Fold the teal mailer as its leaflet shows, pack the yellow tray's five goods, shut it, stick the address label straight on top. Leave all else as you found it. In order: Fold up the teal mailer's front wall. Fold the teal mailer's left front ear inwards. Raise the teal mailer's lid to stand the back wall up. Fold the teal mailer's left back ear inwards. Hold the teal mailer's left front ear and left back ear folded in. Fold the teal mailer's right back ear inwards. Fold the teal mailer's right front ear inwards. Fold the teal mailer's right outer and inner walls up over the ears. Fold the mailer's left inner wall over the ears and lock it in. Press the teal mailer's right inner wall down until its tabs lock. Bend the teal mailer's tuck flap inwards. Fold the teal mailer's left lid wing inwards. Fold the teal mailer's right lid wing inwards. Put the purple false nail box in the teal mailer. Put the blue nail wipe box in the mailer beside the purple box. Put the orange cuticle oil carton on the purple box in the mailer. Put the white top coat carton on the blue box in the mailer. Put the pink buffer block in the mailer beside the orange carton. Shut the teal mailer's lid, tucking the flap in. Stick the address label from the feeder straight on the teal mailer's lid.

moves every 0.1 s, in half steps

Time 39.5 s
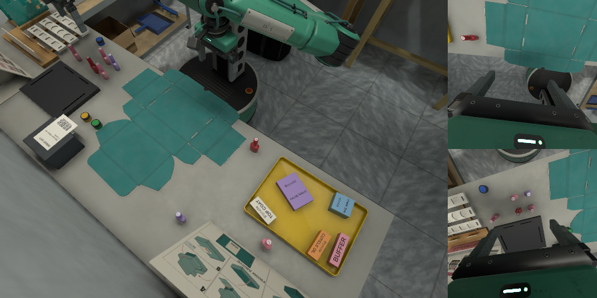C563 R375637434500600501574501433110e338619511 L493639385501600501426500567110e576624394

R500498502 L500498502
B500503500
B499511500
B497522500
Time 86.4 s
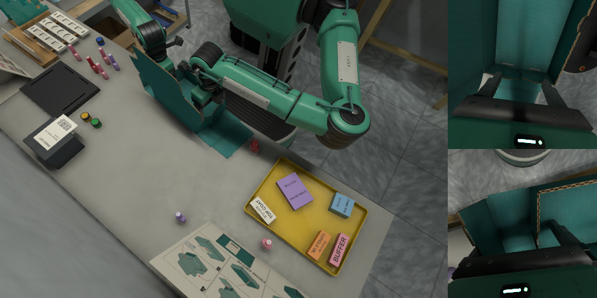C563 R442690416502600498572497431110e394645498 L487675373500600500568500573084e568629330

R518494482
R514480488
R512466490490500490500
R514458490484498484500
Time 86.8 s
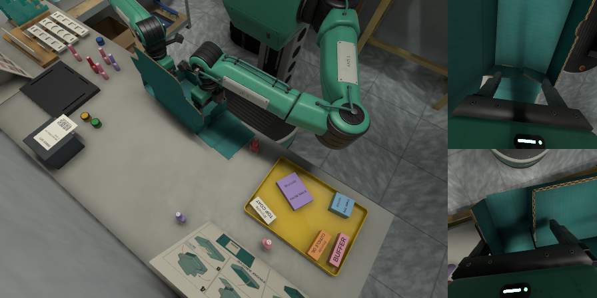C563 R443685415506600495572492431110e394644496 L487675374501600500568500573084e568629330

R512458490478498480500
R512458490476500476500
R512460490474500474500
R512460490472500474500
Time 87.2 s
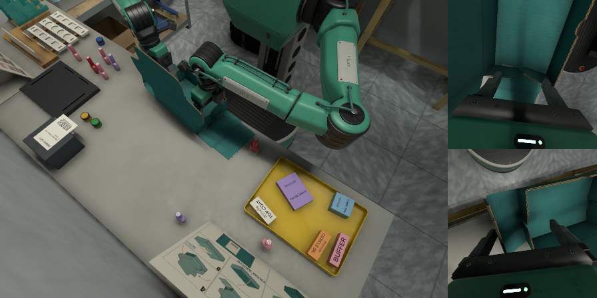C563 R445677413522595478568469434110e393645505 L487675373500600500568500573084e568629330

R514460488470500472500
R514462488469500467500
R518466484467498465500e505518554
R522472480467498465500e509528544
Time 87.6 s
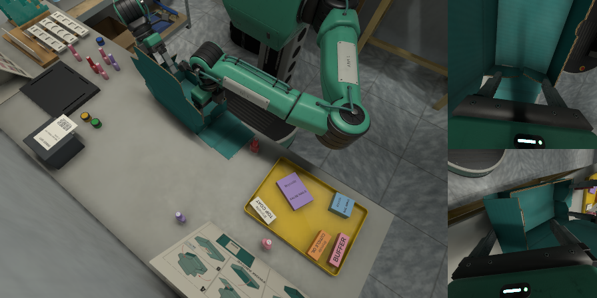C563 R448669411544579458558439445110e393648517 L487675373500600500568500573084e569629330

R518484482468500469500e513536542
R510498490474500474460
R502508498488500486460
R498514502500500498460
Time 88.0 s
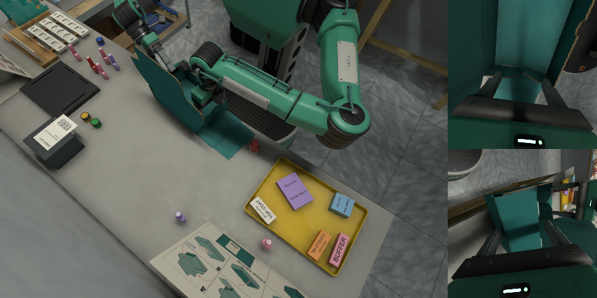C563 R449669409555566448547425455078e396654525 L487675373500600500568500573084e569629330

R496514504504500504466
R496514506506500508500
R500512504514500514500
R502510500522500524493
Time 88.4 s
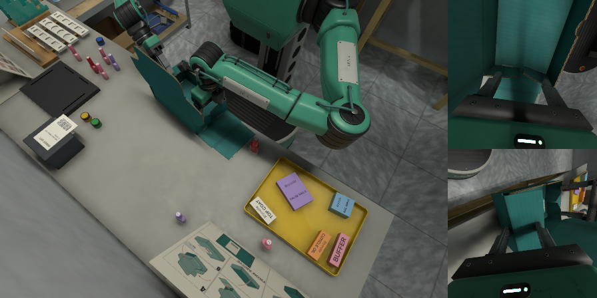C563 R449672410548574454554433449048e395653523 L487675373500600500568500573084e569629330

R502510498527502532500
R500514496527502536495
R500516496527502538500
R498516496525504542500
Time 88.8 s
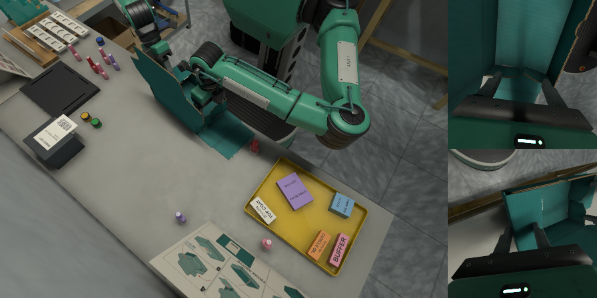C563 R448675410524593470568462437043e393647508 L487675373500600500568500573084e568629330

R498516496519504544500
R496522496513504546494
R492534496511506544500
R488550496511508540494
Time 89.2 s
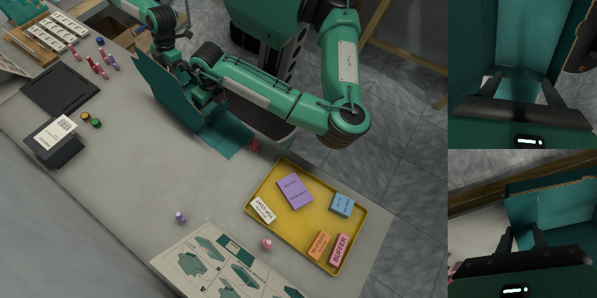C563 R448679409491597479573492432033e394641493 L487675374500600500568500574084e568629330

R482566496506506528495
R484554500500502514500
R492530504
R494512504500500502468
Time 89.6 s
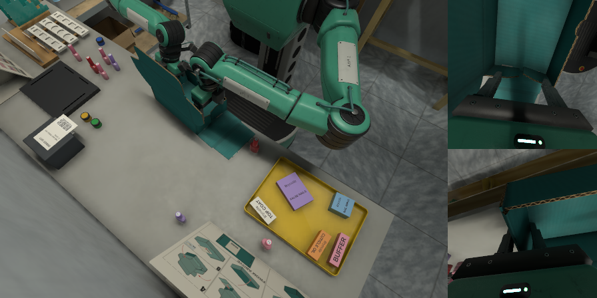C563 R445688408481596480572500431032e395644489 L487675374500600500568500574084e568629330

hold
R496500506
R494496506
R496494504
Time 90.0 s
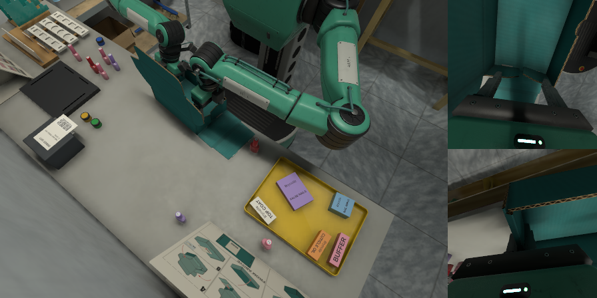C563 R445689409480596480572501431009e395644490 L487675374500600501568500573084e568629330

R496494504
R494494504500500498497
hold
hold
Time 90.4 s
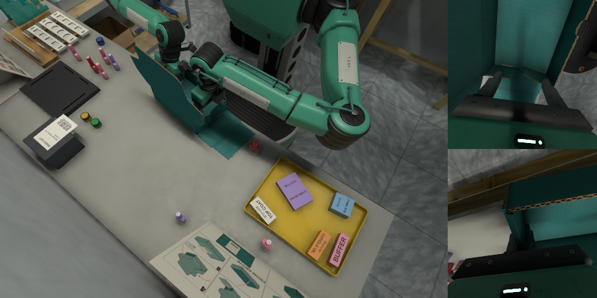C563 R445688409480596481572502431008e395644490 L487675374500600501568499574084e568629330

hold
hold
hold
R494496500486500508500
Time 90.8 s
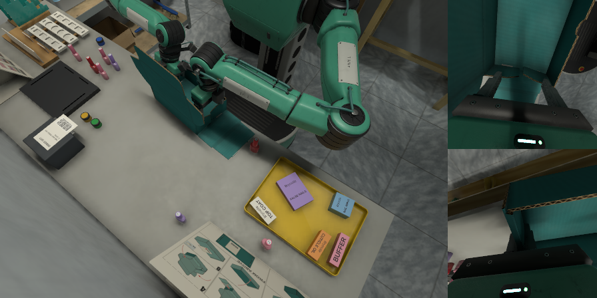C563 R445688409479596480572502431009e395644490 L487675374500600501568499574084e568629330

R492494496474500520500
R492492492470500526506
R492494490468500527500
R492498490472502524500
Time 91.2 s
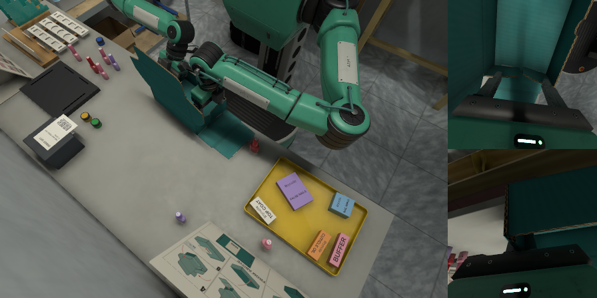C563 R443688408465586463573501431009e395645491 L487675374500600500568500574084e568629330

R492502490478502520500
R492508490480502520500
R492516490480502518500 L504516500
L510490498
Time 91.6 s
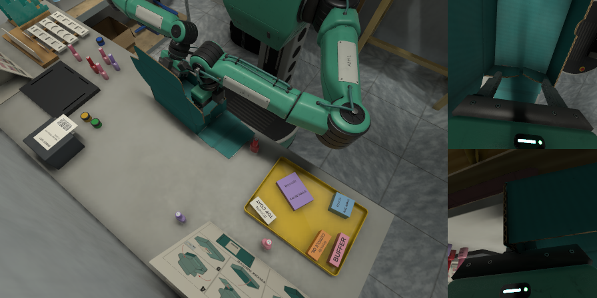C563 R443687407460581457572500431009e395646491 L487675374500600500568500574084e568629330

R494520494488500514514 L516460496500498500500
R494520494490500512507 L518446494500484500500
L516454492500468500500
L512476490500448500500
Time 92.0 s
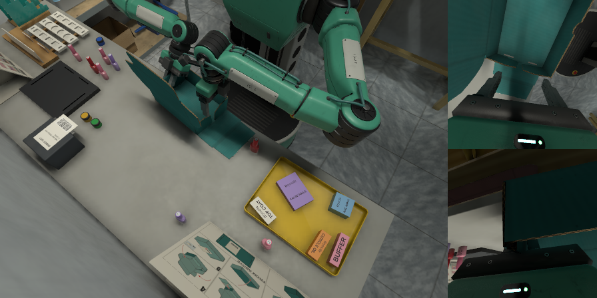C563 R443687406459579455573499432016e395646492 L491665372500600500553500585084e572625330

R498522498494502508491 L512492488500432500503
R498516498 L512500488500426500500e518494498
R496510496 L512500490500426500500e518490498
R482508492e498498504 L512500490500426500500
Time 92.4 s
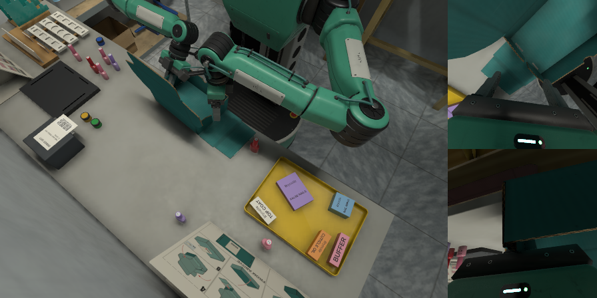C563 R442687406459579455573500432009e395646492 L493665370500600500500500600087e575623329

R468508487 L512500490502424500503
R462508485 L512500488502424500500
R464510487494502506507 L512502490500424500500
R474512492 L512502490500424500500
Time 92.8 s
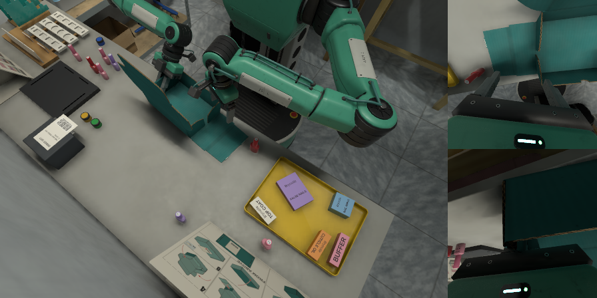C563 R436686403457578455572500431016e394643494 L496666367500600500444500583090e579623329

R490516496 L512502490500426500504
L512500490500426500500
L512500488500424500500e518492500
L510502488500424500500
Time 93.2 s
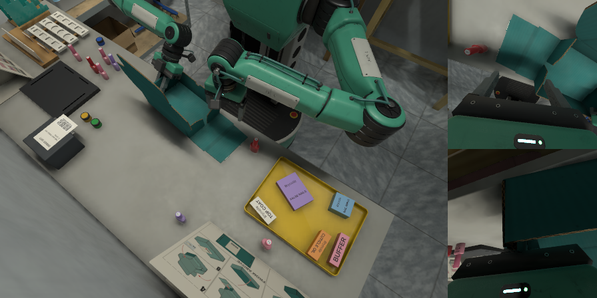C563 R436686403457578455572499431016e394644494 L499666364500600500408500539094e583622329

L510502488500428500516
L506506484502452502500
L502510476
L496512472502524502500
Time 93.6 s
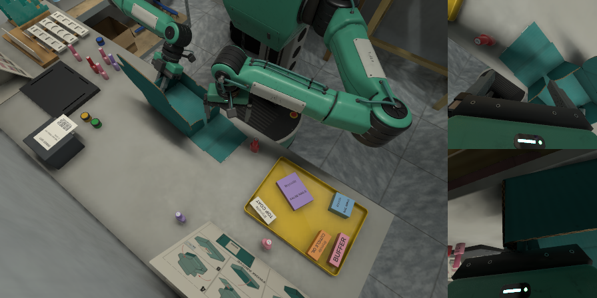C563 R436686403457578455572500431016e394644494 L500668360499600501401499514110e587623329

L488514472502560504500
L486516472500572504500
L488518474500568504500e504508500
L490532480500554504500
